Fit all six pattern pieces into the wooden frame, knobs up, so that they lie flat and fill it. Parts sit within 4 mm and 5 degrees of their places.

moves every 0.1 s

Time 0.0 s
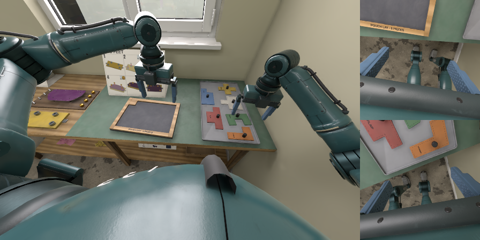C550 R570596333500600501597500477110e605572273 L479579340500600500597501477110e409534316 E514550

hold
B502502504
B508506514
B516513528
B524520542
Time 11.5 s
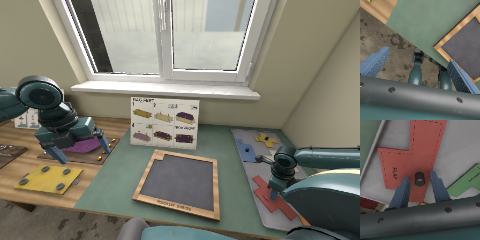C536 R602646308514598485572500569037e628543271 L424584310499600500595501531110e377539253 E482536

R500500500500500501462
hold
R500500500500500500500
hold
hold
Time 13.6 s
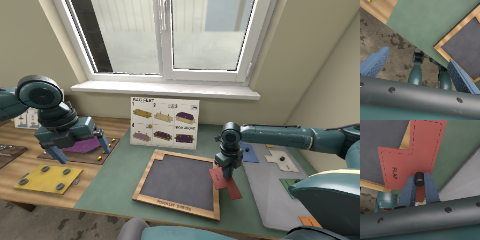C536 R548629320510598481587500549017e610559301 L424584311499600500595501531110e377539253 E482536

R438500515500509500500
R438500515501508500500
R438500514501508501500
R438500514501509501500e447509526
R438500515500509501500
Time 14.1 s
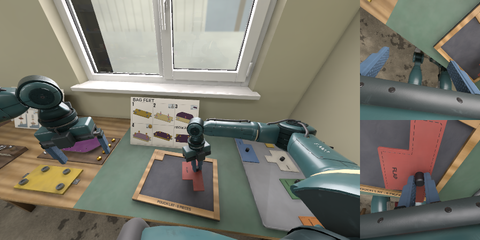C536 R516629327507598480594500534017e584568318 L424584310499600500595501531110e377539253 E482536

R439500515500508500500
R441500513500508501500
R445500512501508501500
R454504511501507501500
R464508509501505500500
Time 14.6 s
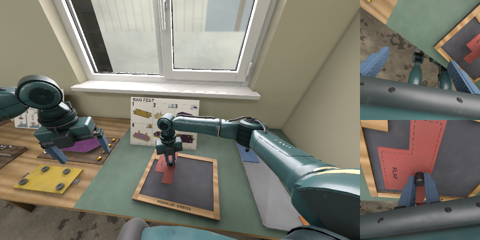C536 R486629334504598479598500520017e556571324 L424584311499600500595501531110e377539253 E482536

R476517507500503500500
R486523504
R494521502501501501500
R498513500
R500506500
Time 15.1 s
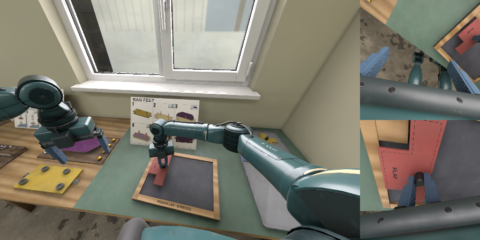C536 R479638336503598479599500517017e548575322 L424584310499600500595501531110e377539253 E482536

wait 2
R500500500
hold
R500502500
R499505500
R499506500
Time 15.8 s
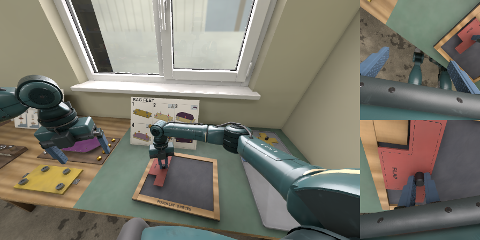C536 R479640336503598479599500517017e548575322 L424584310499600500595501531110e377539253 E482536

R500506500e498500500
R500505500e498500500
R500505500e498500500
R499504501
R499502502
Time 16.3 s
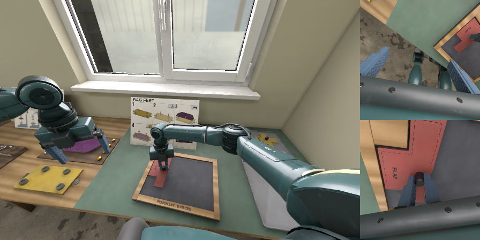C536 R479643336503598479599500517017e547576321 L424584310499600500595501531110e377539253 E482536

R499501502
R500502501
hold
hold
R500500500500500499521
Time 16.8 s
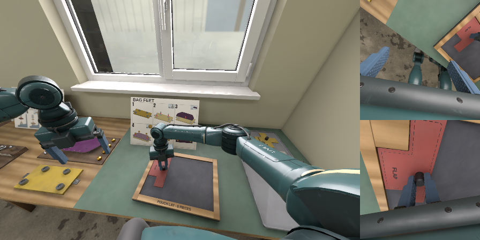C536 R478643336503598479599501517017e546576321 L424584310499600500595501531110e377539253 E482536

hold
R500500500500500500500
hold
hold
R500495500
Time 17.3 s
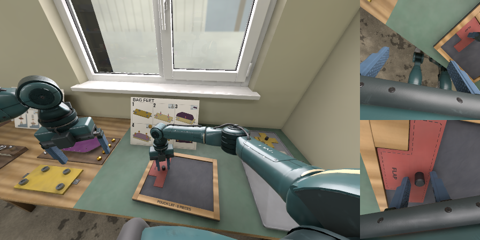C536 R478643336503598479599500517038e546576321 L424584310499600500595501531110e377539253 E482536

R500488500
R504480501501499501500
R510474503502498501500
R523476506503497501500
R534484509504496501500
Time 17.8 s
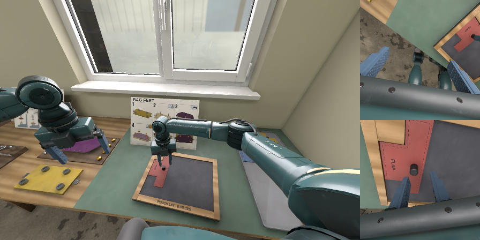C536 R483633338502598482598501520038e553572323 L424584311499600500595500531110e377539253 E482536

R547493513506494501500
R556498515508492502500e555490495
R561500516509491502500e559488490
R562500516508491502500
R561500516508491502500
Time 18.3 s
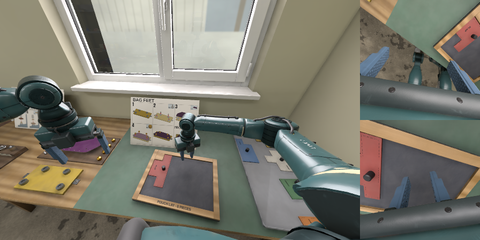C536 R511632345500600496594501533038e581567320 L424584311499600500595500531110e377539253 E482536

R561500516508492503500
R561500516508492503500
R561500516508492504500
R561500516508491504500
R561500516508491504500
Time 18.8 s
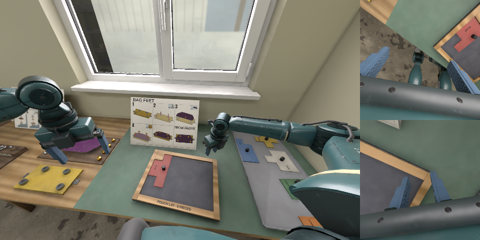C536 R540632353494599509589501545038e606561304 L424584310499600500595500531110e377539253 E482536

R561501516508491504500
R562501516508492504500
R561503516508492505500
R560504516507491505500
R559505516507491505500
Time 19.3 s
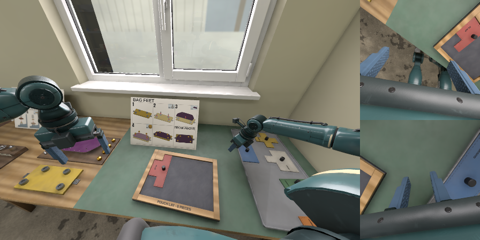C536 R575633362482596522580501560038e620554289 L424584311499600500595500531110e377539253 E482536

R556505515507492505500
R548505512506493504500
R538505510505494504500
R526504507503496503500
R517503505502498501500
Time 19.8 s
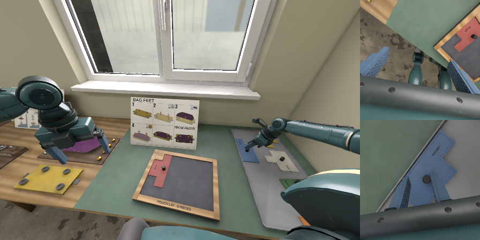C536 R596635368473592528573501568038e622553285 L424584310499600500595500531110e377539253 E482536

R507501502
hold
hold
R500501500
hold
hold
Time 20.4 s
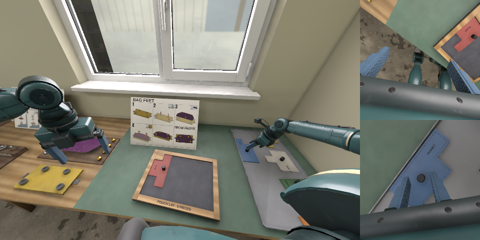C536 R599636369472591529572500569038e622553285 L424584310499600500595501531110e377539253 E482536

R500503500
R499507500
R499515501
R500521501
R500520500e496506506
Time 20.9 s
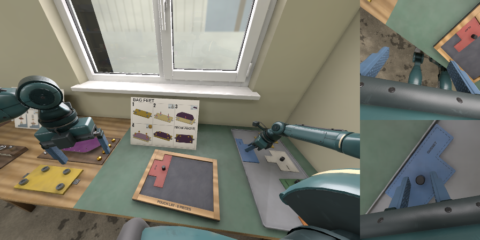C536 R599642369472592529572500569038e621556287 L424584310499600500595500531110e377539253 E482536

R500514500e497504504
R500505501e498501504
R501502500500500501500
R500500500
hold
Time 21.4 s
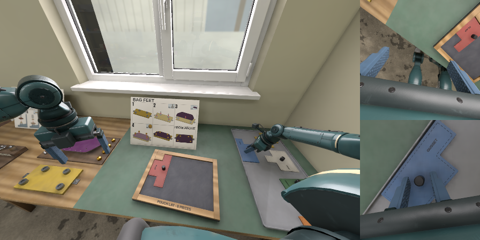C536 R599645369471591529572501569038e620556289 L424584311499600500595501531110e377539253 E482536

R500500500500500500462
hold
hold
hold
hold
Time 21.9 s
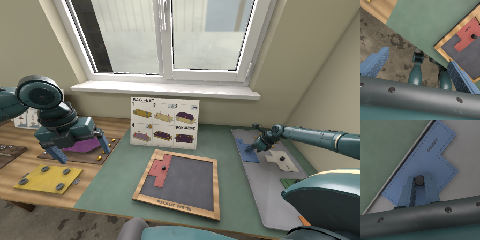C536 R599645369471591529572501569017e620556289 L424584310499600500595501531110e377539253 E482536

hold
hold
R500493500
R500484500
R496472498500498500500
R490464493500495500500
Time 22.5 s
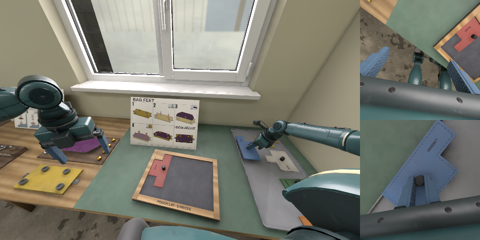C536 R598637369471591529571501570017e621554287 L424584310499600500595501531110e377539253 E482536

R480467485500490500500
R470477478500485500500
R458490470500479501500
R450497464500475501500
R446500460499472501500
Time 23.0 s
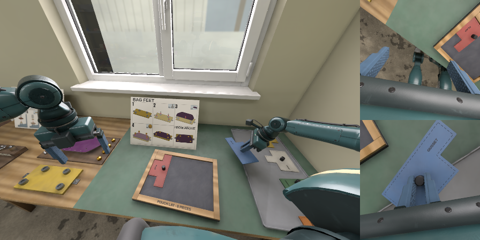C536 R581629356464591520548500588017e624548280 L424584310499600500595501531110e377539253 E482536

R445500459499472500500
R445500459500472500500
R446500460500472501500
R446500460499472501500
R446500460499473500500
